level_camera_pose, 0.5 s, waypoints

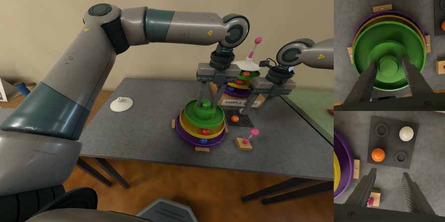R 399 369 374, 0 100 0, 100 0 -10, 54. L 171 313 368, -1 100 1, 99 1 -10, 54. Camera 1324, 0 69 72, 100 0 0
R600592344500600500600500490054 L543578342499600501599501490054

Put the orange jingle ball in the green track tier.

R592598351500600500599500490054 L536568345
